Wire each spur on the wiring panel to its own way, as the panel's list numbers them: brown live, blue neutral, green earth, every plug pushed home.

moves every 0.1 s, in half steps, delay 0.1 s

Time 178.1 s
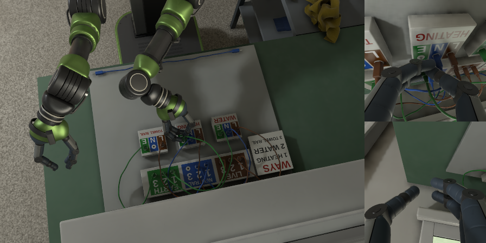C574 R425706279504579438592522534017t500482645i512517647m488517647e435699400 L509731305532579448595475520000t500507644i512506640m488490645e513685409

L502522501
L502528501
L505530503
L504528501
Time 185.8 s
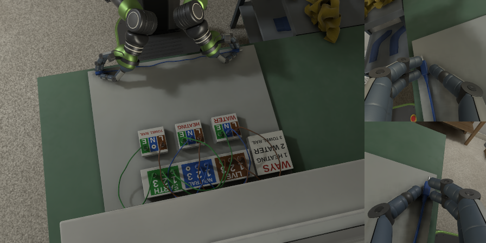C574 R439741365421559483458468585010t500486646i512512647m488513647e423709457 L556741388580559515494533406010t500514645i512488647m488487647e545710476

Rt500506500i500494500m500494500 Lt500495500i500505500m500505500
Rt500501499i500498499m500499499 Lt500501500i500505500m500501500
Rt500515492i500489494m500488494 Lt500499500i500503500m500501500
Rt500528482i500479488m500477488 Lt500484492i500510495m500512495
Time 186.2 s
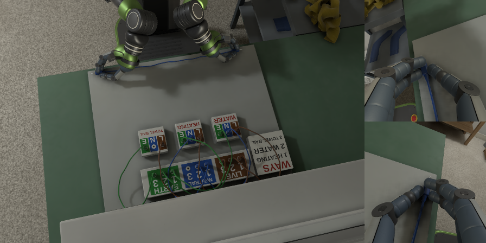C574 R439741365421558484459468585000t500491645i512505645m488512647e424709457 L556741388579559515494533406004t500512646i512493647m488489647e545710476

Rt500534474i500474483m500468481 Lt500470482i500520488m500523488
Rt500531478i500479487m500467481 Lt500464474i500526483m500532481
R499498502t500529480m500466480 L500498502t500468477i500521486m500533480
R499494504 L501494504t500471479i500518488m500534479
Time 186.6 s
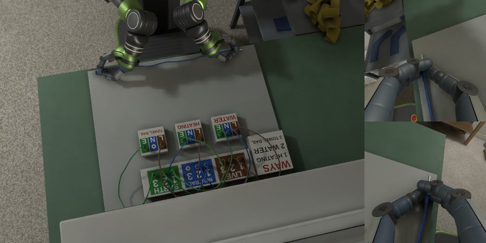C574 R439741365421558484459467585000t500495642i512497641m488513647e424709457 L556741388579559516494533406000t500505642i512503641m488488647e545710476

R501486504 L499486502
R503476503t500526483i500484490m500467481 L499476502t500473482i500515490m500533481
R504468501t500522487i500488493m500471484 L496468501t500478486i500511493m500529484
R504462501t500517492i500492496m500475488 L496462501t500483491i500507496m500525487
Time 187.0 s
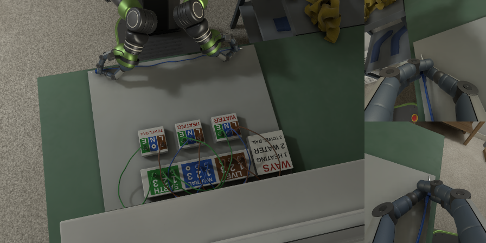C574 R439739365421559484459467585000t500495642i512497642m488512647e424709457 L556739388579559516494533406000t500505642i512503641m488488647e545710476

R502466501t500511495i500496498m500479491 L496466501t500488495i500503498m500521490
R503476503t500511495i500497498m500481491 L496476501t500489496i500503499m500520491
Lt500488495
hold
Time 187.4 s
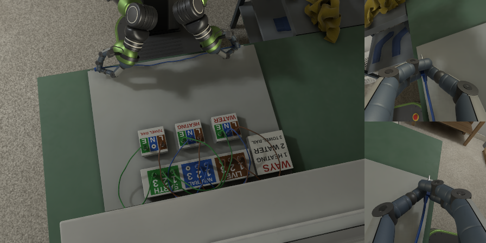C574 R440734365421559484459468585000t500493643i512499643m488512647e424709456 L556734388579559516494533406000t500507644i512501643m488488647e545710475

hold
hold
R503486493496508491500 L501486494491494506500
R507474486492514481500 L499472486485488514500
R513456476485524469500 L498456474474480522500
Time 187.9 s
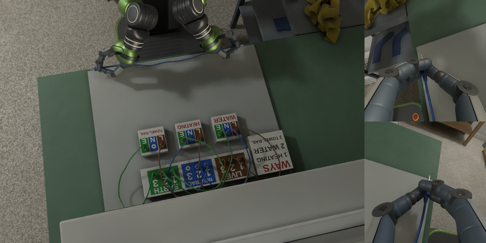C574 R440733365422560485460469586000t500493643i512499643m488512647e425710455 L555733388578560516495532405000t500507644i512501643m488488647e544710474

R517444467480530459500 L496444466468474530500
R517436459477536452500 L495436454461468536500
R519434448476538448500 L495434442458466539500
R518436434475538446500 L494438428458466540500
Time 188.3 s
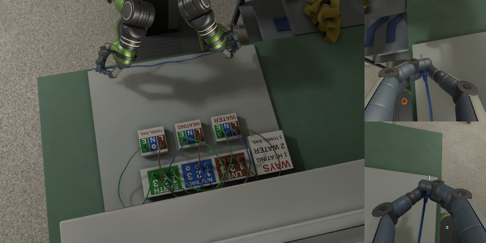C574 R443725360434575489469486594000t500493643i512499643m488512647e430710449 L554725382565575514504515401000t500507644i512501643m488488647e542710467

R516442420473538447500t500511495m500480490 L491442416458466540500
R516446410473538447500 L488446404457468543500
R514448402473538447500t500513494i500494497m500478489 L489448398457468543500t500486493i500506496m500522489
R514450400473538447500t500517491i500491495m500475487 L488450394457468543500t500483491i500509495m500525487
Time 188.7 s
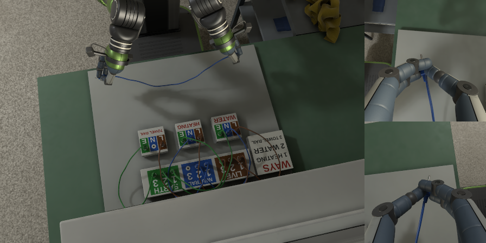C574 R446717347456589490489506599000t500493644i512499643m488512647e437710437 L552717368544589505522495402000t500507644i512501643m488488647e539710454

R513452398473538445500t500520489i500488493m500473485 L487450392457466543500t500486494i500506497m500522489
R513454398473538445500t500523486i500486491m500470483 L487452392457466543500t500483491i500508495m500525486
R513456398473538445500t500526483i500484489m500467480 L487456390457468543500t500479488i500511493m500528484
R515460396471538445500t500529480i500482488m500465478 L486460388457468545500t500476485i500513491m500531482
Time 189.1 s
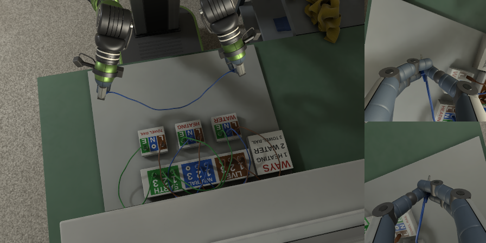C574 R449710331481597483513519597000t500494643i512497642m488512647e440708424 L550710351523597490542481411000t500507644i512502642m488488647e538707442

R516464392471536445500t500528481i500483489 L488464386457470545500t500473483i500515490m500533480
R516468390471536445500m500464477 L488468384457470545500t500471480i500517489m500536477
R518472389470534443500 L485472382455470545500
R518474389470534443500 L485474380455470547500
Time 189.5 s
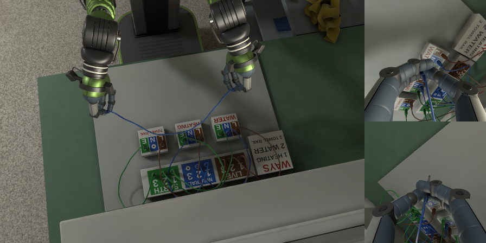C574 R452705313505595470539526588000t500495642i512496641m488512647e440705414 L547705332502595470561475425000t500505643i512504641m488488647e539704432

R518476393471534445500 L481476381457470545500t500472482
R517482406472530451500 L469476384460466540500
R519488424476526458500 L454480388466462532500
R518500455483518469500 L431484395474454522500
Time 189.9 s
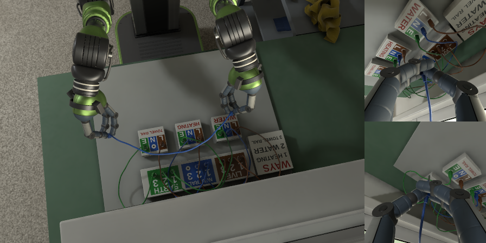C574 R456702296525585454561524576000t500495642i512496641m488512647e439703408 L543701313488585449579477443000t500505643i512504641m488488647e539701424

R518510481489512480500t500525484i500486490m500465478 L407486400483446514500
R519520504t500520489i500489493m500469481 L388488405489438507500t500476485i500513491m500534478
R520526516t500515493i500493496m500473485 L378490409494434501500t500480489i500510494m500531481
R519526520t500509497i500498499m500477488 L380496417498436499500t500485493i500506497m500527485
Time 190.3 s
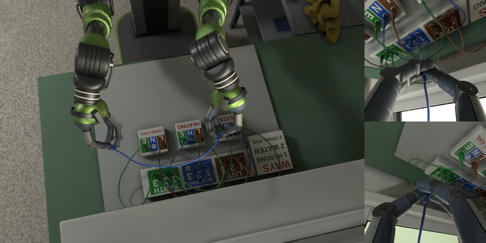C574 R459703292531579447568521570000t500494643i512496641m488512646e440704410 L530700296498580440593480470000t500506643i512504641m488488647e528691411

R518524523t500509497i500498499m500478489 L391504427500442498500t500486493i500505497
R515518519t500510496 L416522446500456498500t500481490i500509495m500529483
R509510514 L442542464500470498500t500477487i500512493m500532481
L470564484t500474484i500514490m500534478
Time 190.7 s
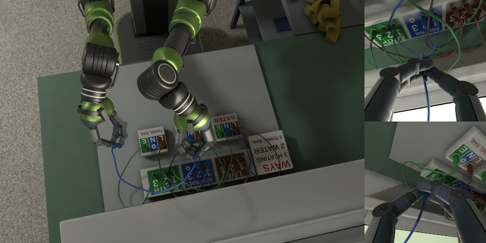C574 R461707295531579447568521570000t500492645i512497642m488511646e440705413 L513701284516580442598479498000t500506644i512503642m488488647e515674397

R506498507 L487578495500492500500t500478487i500511493m500532481
L496588501t500482491i500508495m500529483
L500590502t500488495i500503498m500525486
L505586503t500491497i500502499m500523488
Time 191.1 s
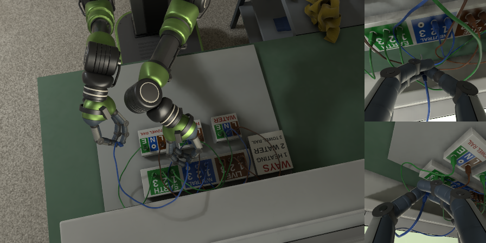C574 R462707296531579447568521570000t500492645i512497642m488511646e440705414 L511713283520580443598478504000t500507644i512504641m488488647e514671395

L510576506t500490496
R500500502 L514558507t500488495
L516540507
L514524507
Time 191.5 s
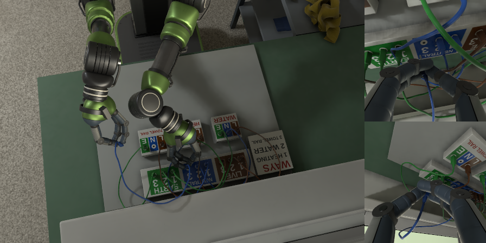C574 R462707296531579447568521570000t500492645i512497642m488511646e440705414 L512724283520580443598478504000t500508645i512503642m488489646e514671395

R500500502 L512510506
Lt500483490m500516493
hold
hold
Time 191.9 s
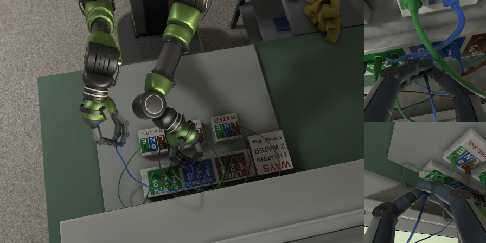C574 R461708296531579447568521570000t500492645i512497642m488511646e440705414 L513727283520580443598479503000t500507644i512503642m488488647e515672395

hold
hold
hold
R503498503
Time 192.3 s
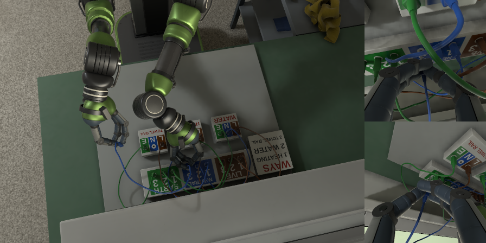C574 R461708296531579447568521570000t500492645i512497642m488511646e440705414 L513727283520580443598479503000t500506643i512502642m488487647e515672395

L503496503
hold
hold
hold
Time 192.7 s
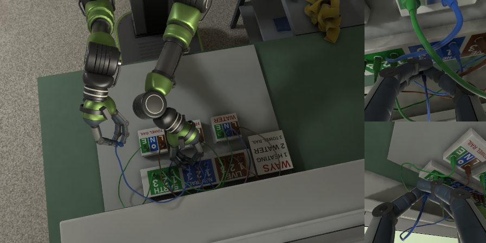C574 R462708296531579447568521570000t500492645i512497642m488511646e440705414 L513727283520580443598479503000t500506643i512502642m488487647e515672395

R502498501
hold
L503504503
L502508501
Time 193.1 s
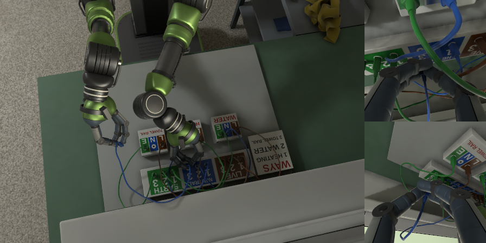C574 R462708296531579447568521570000t500492645i512497642m488511646e440705414 L514727283520580443598479503000t500506643i512502642m488487647e515672395

hold
hold
hold
hold
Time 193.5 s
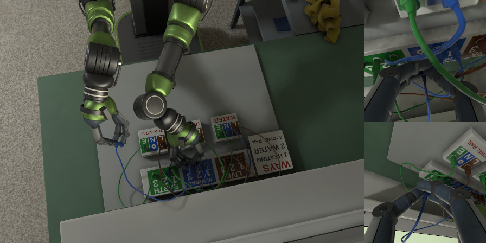C574 R462708296531579447568521570000t500492645i512497642m488511646e440705414 L514728283520580443598479503000t500506643i512502642m488487647e515671395

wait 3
L500502502
L500504502
L501506504
L503506503
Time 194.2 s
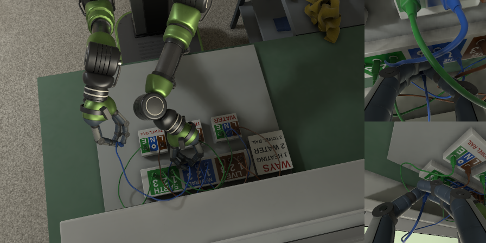C574 R462708296531579447568521570000t500492645i512497642m488511646e440705414 L514729283520580443598478503000t500506643i512502642m488487647e515671394

L503508505
L503508505
hold
hold
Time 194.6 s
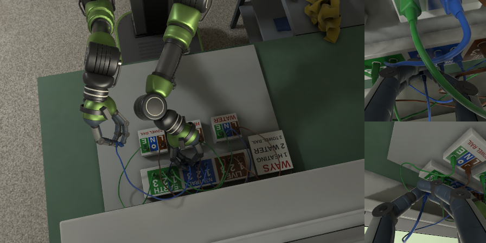C574 R462708296531579447568521570000t500492645i512497642m488511646e440705414 L514730283520580443598479504000t500506643i512502642m488487647e515671394

Lt500482490i500507496m500522490
Lt500478487i500510494m500525488
Lt500475485i500512493m500527487
Lt500472481i500514491m500530484
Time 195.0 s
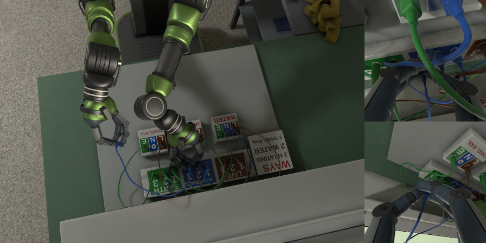C574 R462708296531579447568521570000t500492645i512497642m488511646e440705414 L514730283519579443598479504000t500505643i512503641m488487647e515671394

Lt500470478i500517490m500533482
Lt500469477i500518489m500535481
Lt500470477i500517489
L505504503
L507508503
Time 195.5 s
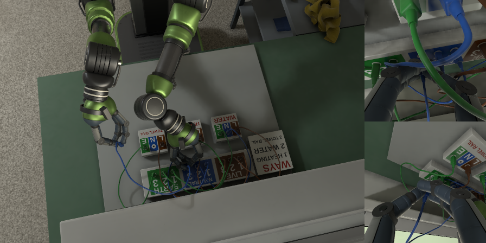C574 R462708296531579447568521570000t500492645i512497642m488511646e440705414 L514731283519579443598479504000t500504642i512505641m488487647e515671394

L507512503
L507518504
L505524505
L505528505
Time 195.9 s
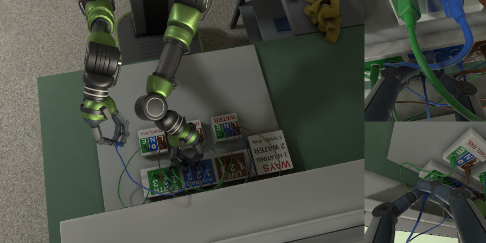C574 R462708296531579447568521570000t500492645i512497642m488511646e440705414 L514732283519579442598479503000t500504642i512505641m488486647e515670394

L506532507
L508536506
L508534506
L507522504t500473480m500536479
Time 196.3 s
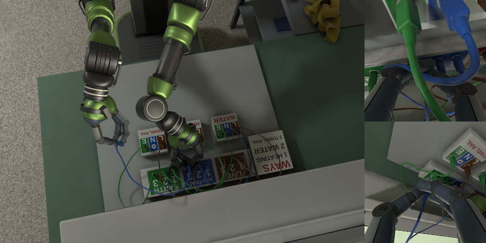C574 R462708296531579447568521570000t500492645i512497642m488511646e440705414 L514735283520579442598479504000t500502640i512506640m488485648e514667392

L507514504
L505502505502500500500
R501500498 L505498505
hold
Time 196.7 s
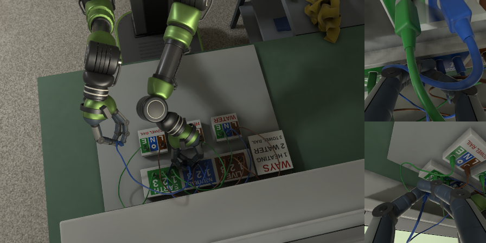C574 R462708296531579447568521570000t500492645i512497642m488511646e440705414 L514735283519579442598479504000t500502640i512506640m488485648e514667392

hold
hold
hold
hold
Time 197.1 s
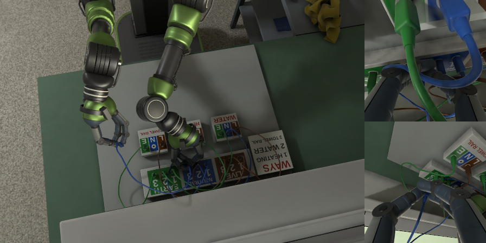C574 R462708296531579447568521570000t500492645i512497642m488511646e440705414 L514735283519579442598479504000t500502640i512506640m488485648e515669393

L501498504t500474482i500514491m500536480
L499498502t500483489i500506496m500528486
Lt500500501i500491503m500512494
L499496502t500512505i500482506m500502498
L497494505t500513505i500483506m500501498
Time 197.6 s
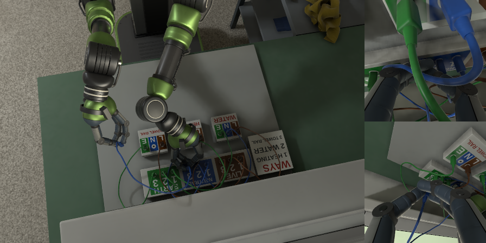C574 R462708296531579447568521570000t500492645i512497642m488511646e440705414 L514734283520579442598479504000t500504642i512502641m488485648e514668393

L497490507t500514504i500484505
L498486511t500513503i500486504m500498499
L499482515t500512502i500487503
L502472518i500489502
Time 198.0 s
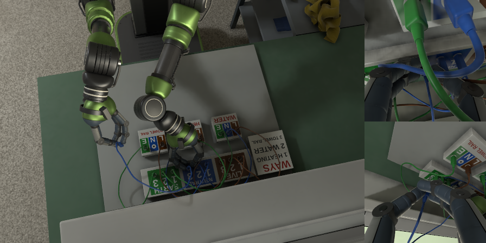C574 R462708296531579447568521570000t500492645i512497642m488511646e440705414 L513733284520579442598478504015t500517645i512485646m488484646e514671394

L503462522t500508501i500494501
L510444526i500501500
L518428533t500501500
L538412539t500495499i500503499
